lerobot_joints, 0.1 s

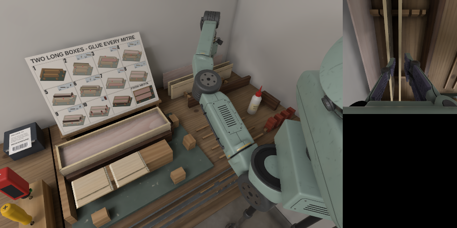R joints 45 107 83 43 83 107 46, 483 -608 131, 0 0 -100, -71 71 0, 22. Torso joints 598. Base. Camera 414 300 693, 19 -67 -71, -96 -27 -1
{"j1.pos": 44.6, "j2.pos": 107.1, "j3.pos": 83.1, "j4.pos": 42.7, "j5.pos": 82.8, "j6.pos": 107.0, "j7.pos": 45.5, "grip.pos": 19, "t1.pos": 598.0, "forward.pos": 0.0, "left.pos": 0.0, "turn_left.pos": 0.0}

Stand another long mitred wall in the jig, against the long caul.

{"j1.pos": 44.2, "j2.pos": 106.7, "j3.pos": 83.1, "j4.pos": 43.7, "j5.pos": 82.9, "j6.pos": 106.6, "j7.pos": 45.0, "grip.pos": 19, "t1.pos": 597.9, "forward.pos": -0.1, "left.pos": -0.1, "turn_left.pos": 0.0}
